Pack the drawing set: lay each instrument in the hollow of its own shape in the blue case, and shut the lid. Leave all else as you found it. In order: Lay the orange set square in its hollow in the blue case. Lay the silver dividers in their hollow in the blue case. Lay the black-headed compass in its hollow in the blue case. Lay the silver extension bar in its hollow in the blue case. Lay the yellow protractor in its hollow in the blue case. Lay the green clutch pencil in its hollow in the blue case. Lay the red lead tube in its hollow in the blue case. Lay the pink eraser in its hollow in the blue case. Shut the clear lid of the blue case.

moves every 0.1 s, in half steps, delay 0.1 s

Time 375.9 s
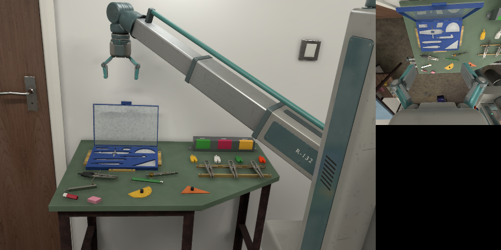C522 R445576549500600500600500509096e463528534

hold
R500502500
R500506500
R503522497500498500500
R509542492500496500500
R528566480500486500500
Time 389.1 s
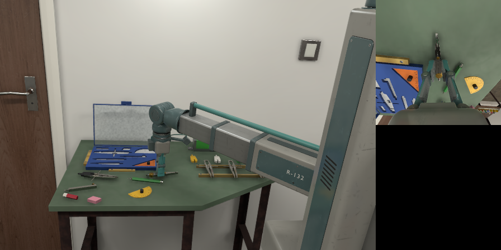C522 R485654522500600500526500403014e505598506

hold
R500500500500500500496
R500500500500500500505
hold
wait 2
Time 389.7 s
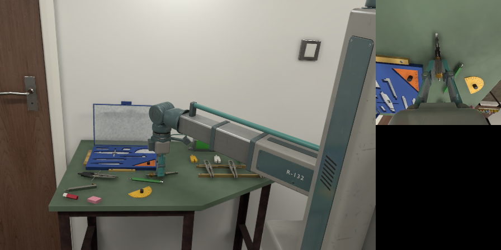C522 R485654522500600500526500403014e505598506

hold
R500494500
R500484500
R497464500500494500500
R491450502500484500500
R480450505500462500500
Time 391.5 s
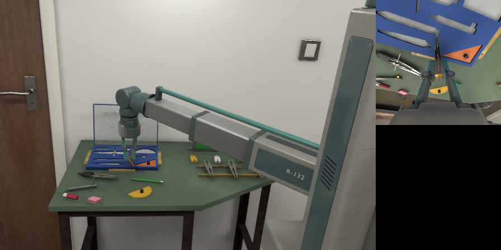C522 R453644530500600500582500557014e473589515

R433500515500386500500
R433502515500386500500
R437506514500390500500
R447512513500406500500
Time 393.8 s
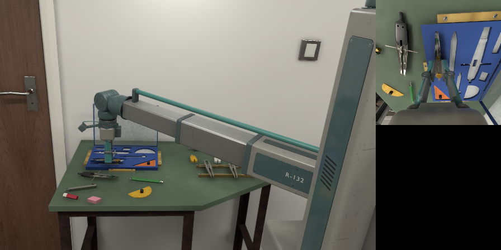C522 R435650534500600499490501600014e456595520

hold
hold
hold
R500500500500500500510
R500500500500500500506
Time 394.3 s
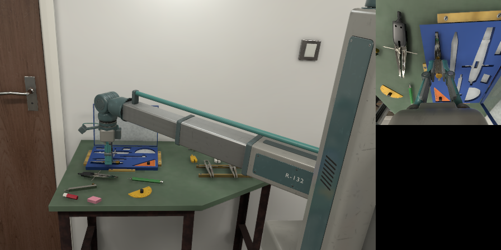C522 R435651534500600499490501600014e456596520

hold
hold
hold
hold
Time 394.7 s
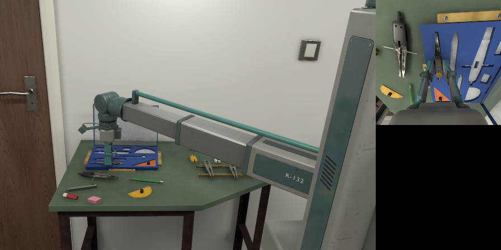C522 R435651534500600499490501600020e456596520

R500494500
R500486500
R497470494500502500500
R494460487500506497500
R481462466500514497500
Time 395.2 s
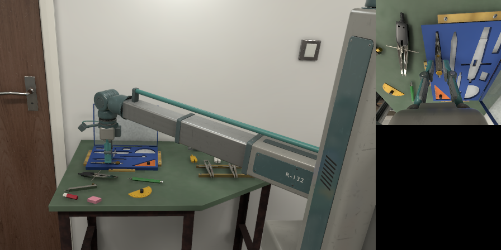C522 R435647533500600499492501600020e456592520

R469474445500522494521
R457492423500528494500
R452502414500532492500
R459514424502528493500
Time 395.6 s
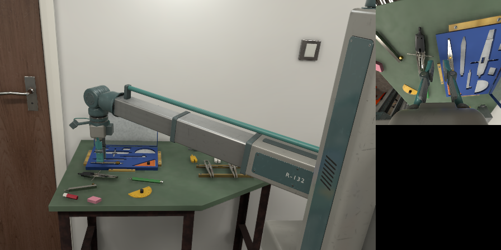C522 R428644521503600499507501600027e448589509

R468520443500522494500
R483520467500512497500
R492514485
R497508494500502500500
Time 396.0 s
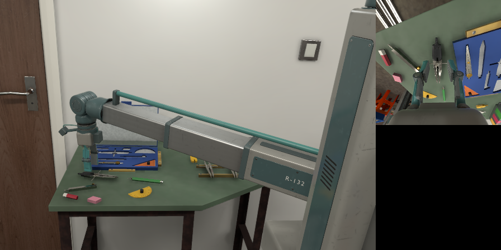C522 R424647513506600499517500598041e443592502

hold
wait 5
R500502500
R501506501
R501514501
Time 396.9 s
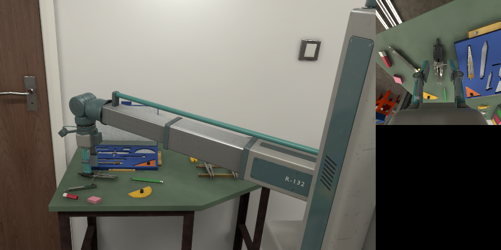C522 R424648513506600499518500598041e443593502

R503520500
R501526499
R500526500
R500520500
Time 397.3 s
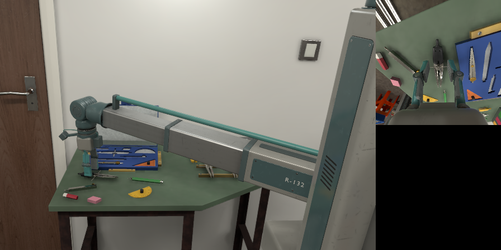C522 R424652513506600499518500598041e443596502

R500512500
R500506500
hold
R500500500500500500480
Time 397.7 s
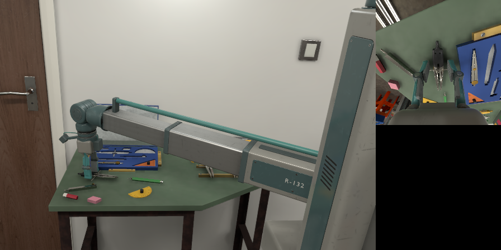C522 R424654513506600499518500598041e443598502

R500500500
hold
hold
hold
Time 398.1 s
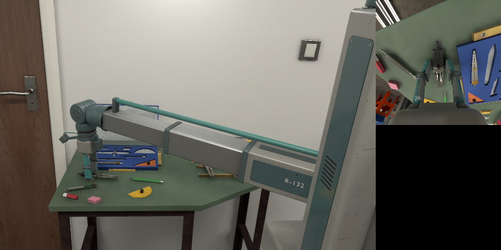C522 R424654513506600499518500598025e443598502

hold
hold
R500500500500500500495
hold
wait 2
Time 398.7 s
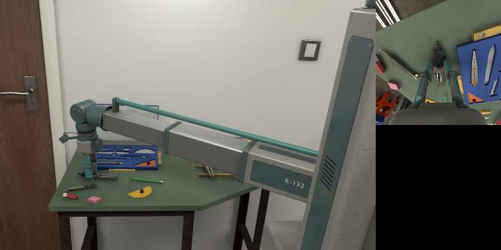C522 R424654513506600499518500598024e443598502

hold
R500494500
R500484500
R503466503500506500500
R504452507500514500500
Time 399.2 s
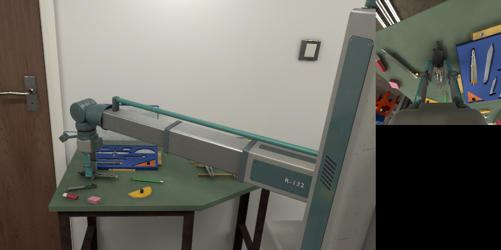C522 R424651513506600499518500598024e443595502

R506450519503538500500
R508460530503560500500
R513478545506584500500
R518492553506598500500
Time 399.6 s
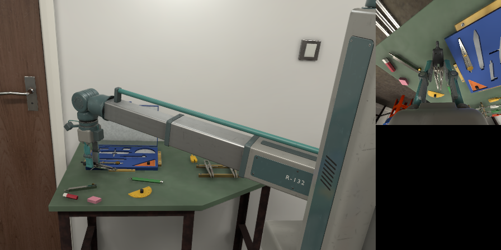C522 R426644518505600499549498587024e445589507

R521498559507606502500
R521500562505610503500
R521500562504610502500
R521500562504610502500
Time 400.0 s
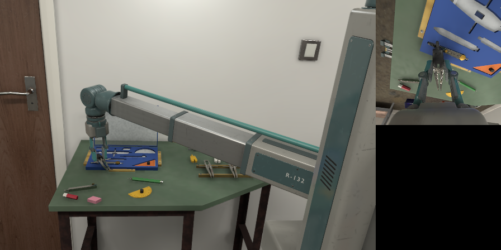C522 R430644529504600499592497538024e449589516

R521500562504610502500
R521500562504610502500
R521500562504610502500
R521500562504610502500
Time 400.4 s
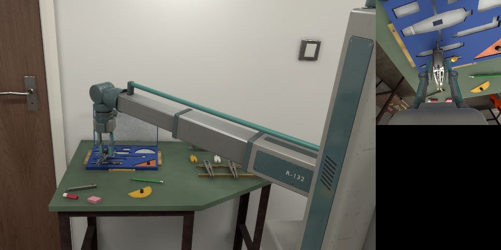C522 R433644540502600499596498472024e452589526

R521500562504610502500
R521500559503610503500
R521504559501610501500
R520506555501606501500
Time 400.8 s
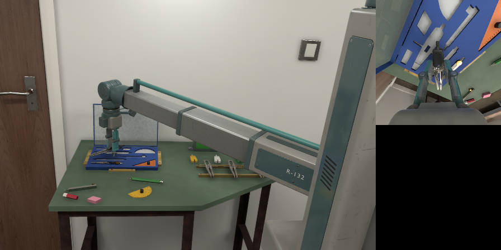C522 R437644551501600500557499418024e456589535

R516512548501590501500
R512516535501570501500
R507518520501544501500
R504516510501522501500
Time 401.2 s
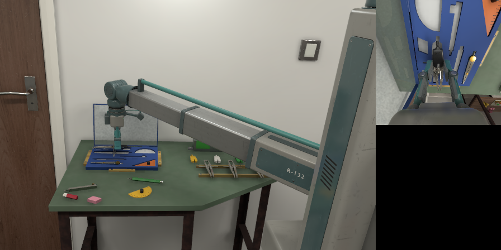C522 R439647558500600500514500401024e459591542

R501512504500508500500
hold
hold
hold
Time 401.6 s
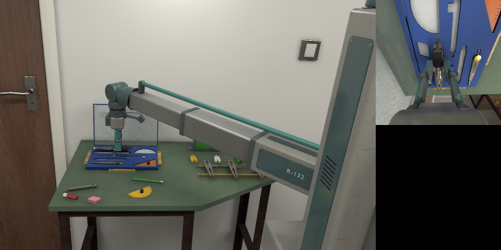C522 R440648558500600500510500401024e459592542

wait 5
R500502500
R501504499501502501500
R501508499
R501510499
R500514500
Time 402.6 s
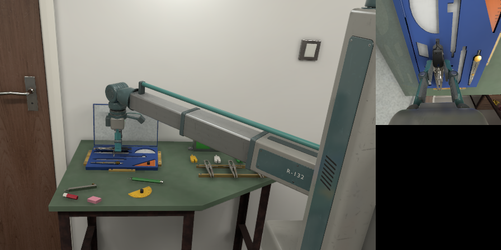C522 R440649558500600501509501400024e459593542

R500514500
R500512500
hold
R500504500
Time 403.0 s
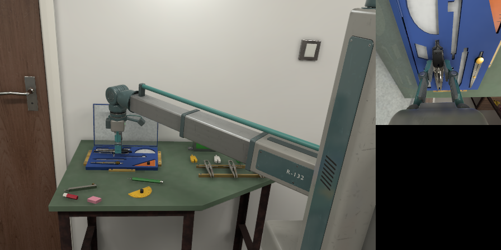C522 R440651558500600501509501400024e459595542

hold
hold
hold
R500500500500500500510
R500500500500500500506
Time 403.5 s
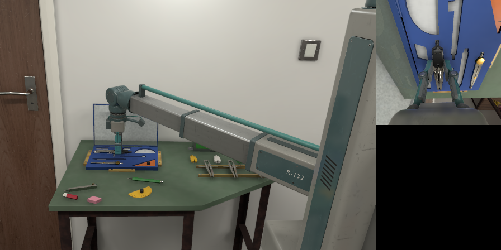C522 R440652558500600501509501400024e459596542

hold
hold
hold
hold
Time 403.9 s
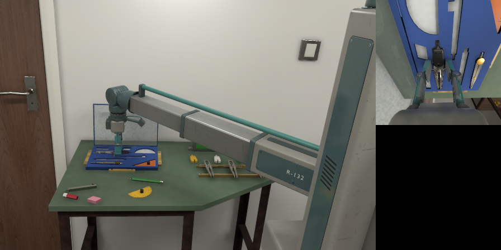C522 R440652558500600501509501400030e459596542

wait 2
R500494500
R500486500
R499470493
R495460483500498500500
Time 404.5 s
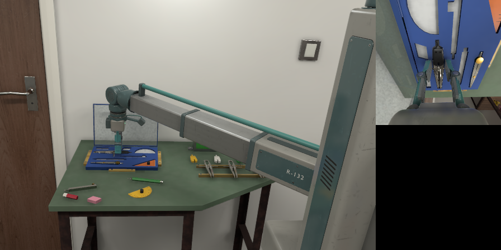C522 R440649558500600501509501400030e459594542

R490462456500494500500
R483472427500490500495
R474488394500486500500
R467496371500484500500
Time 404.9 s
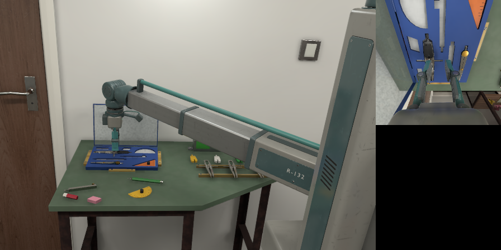C522 R437644546499600501515501401025e457589531

R464500358500484500500
R462500354499484499500
R463502351499484499500
R464506352499484499500
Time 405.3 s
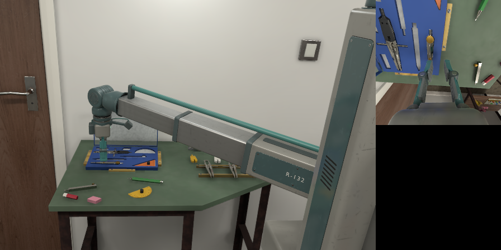C522 R430644521500600501525501403025e452589508

R464512358500484500500
R466516369499484501500
R474516397499488501500
R481516425497490500500
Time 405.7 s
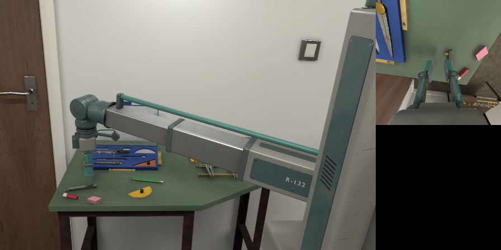C522 R424646497500600501534501406025e447591487

R489512458
hold
R499502496500500500500
hold
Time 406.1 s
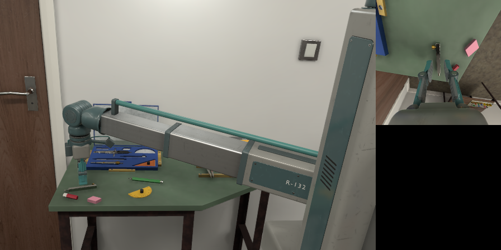C522 R423648492500600500536500407025e446592482

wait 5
R500502500
R500506500
R500514500
R500520500
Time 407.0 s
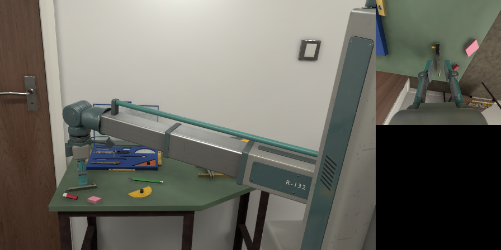C522 R423648492500600500536500407025e446593482

R500526500
R500526500
R500520500
R500512500
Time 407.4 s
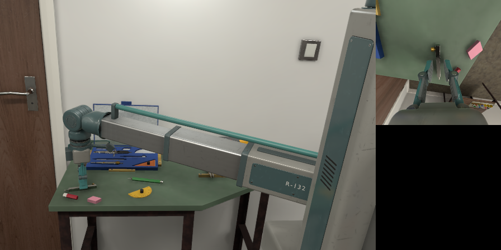C522 R423653492500600500536500407025e446597482

hold
hold
R500500500500500500482
hold
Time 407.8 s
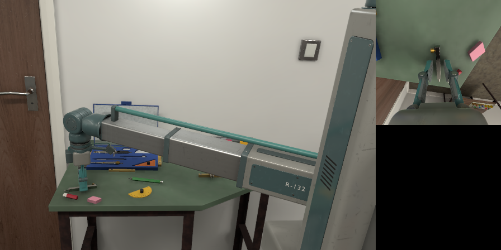C522 R423654492500600500536500407025e446598482

hold
hold
hold
hold
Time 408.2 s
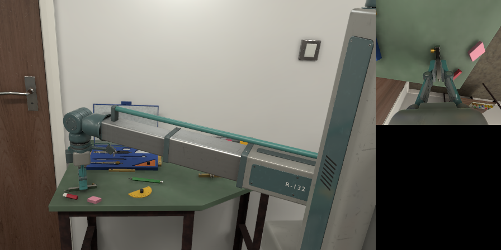C522 R423654492500600500536500407009e446598482

R500500500500500500497
hold
hold
R500494500
R501484501
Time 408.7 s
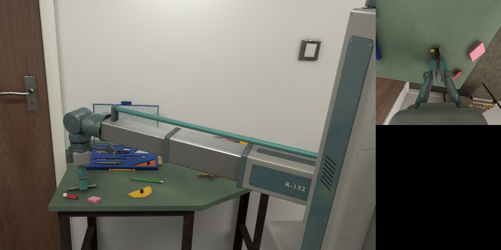C522 R423654492500600500536500407009e446597482

R503466506
R508452515500502500500
R522452537500506500500
R539462564500510500500
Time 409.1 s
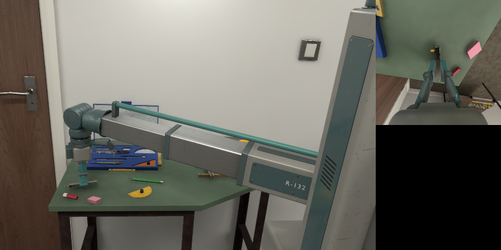C522 R424648493500600500535500406009e447591484

R556478595500512500500
R566490613500514500500
R573496623500514500500
R574500627500516500500
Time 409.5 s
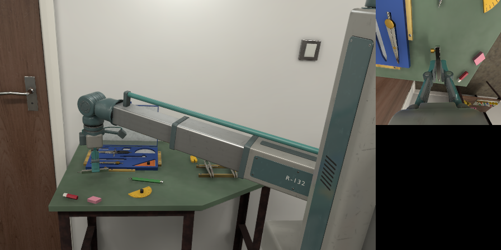C522 R434644510500600500528500404009e457589501

R575500629500516500500
R575502629501516499500
R574504624501516499500
R569506618501514499500
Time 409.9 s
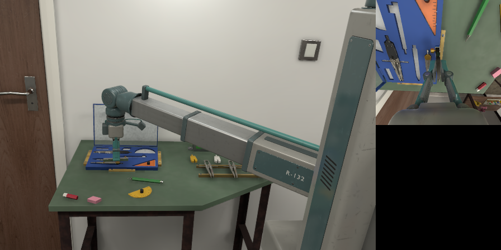C522 R447644533500600500518500402009e469589521

R559512598500512500500
R543516574500510500500
R526518544
R512516522
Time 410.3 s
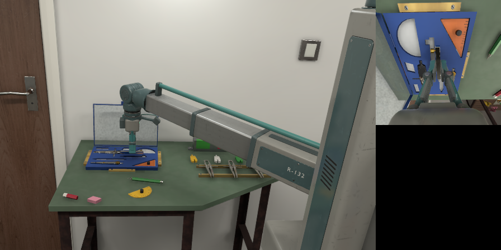C522 R457646549500600500511500401009e476591534

R504512507
hold
hold
hold
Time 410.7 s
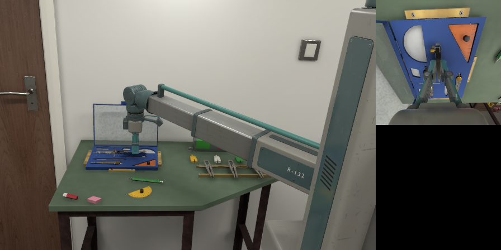C522 R458648551500600500511500401009e477592535

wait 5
R500502500
R500504500
R500508500500502500500
R501512499
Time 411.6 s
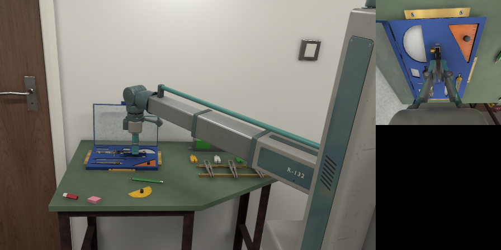C522 R458649551500600500510500401009e477593535

R501516499
R500516500
R500512500
hold
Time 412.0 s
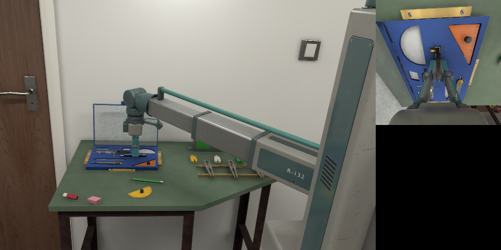C522 R458651551500600500510500400009e477595535

hold
R500502500
hold
hold
hold
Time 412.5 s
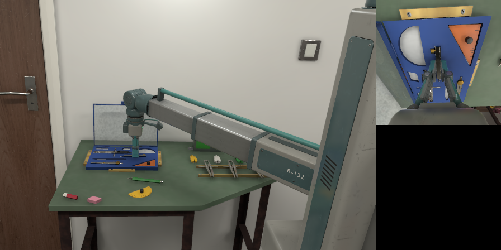C522 R458652551500600500510500400009e477596535

R500500500500500500506
hold
hold
hold
hold
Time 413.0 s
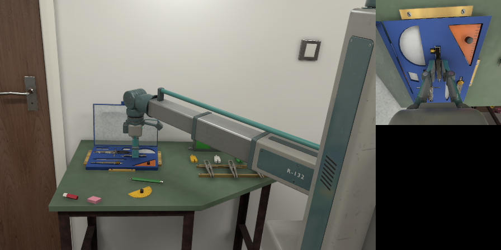C522 R458652551500600500510500400015e477596535

hold
R500494500
R500486500
R502470493
R505458482
R513460451500498500500
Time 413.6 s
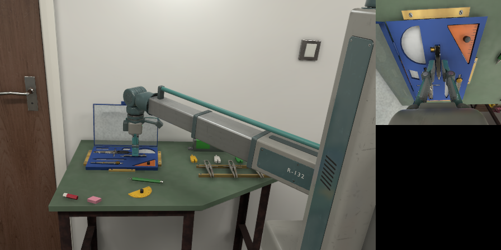C522 R458647550500600500510500400015e477592534

R521472416500496500513
R529488377500496500500
R535496353500494500500
R538502339500494500500
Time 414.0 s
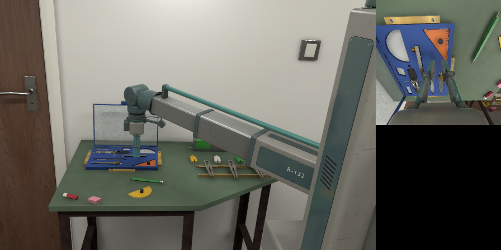C522 R463644531500600500512500401022e483589516

R540506335500494500500
R538510339500494500500
R536514352
R529516383499496499500
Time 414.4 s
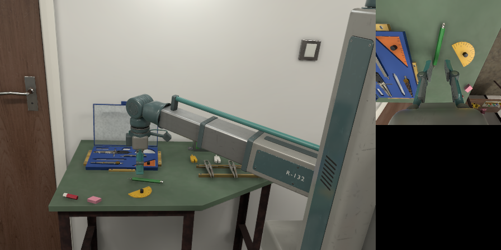C522 R470645502500600501516501401028e491591489

R521516416
R510512454497498500500
R503508479
R500502494
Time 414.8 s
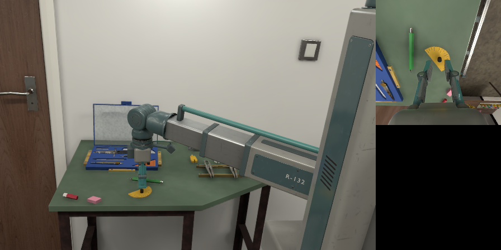C522 R472648491500600500517500401028e494593479

hold
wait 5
R500502500
R500506500
R500512500
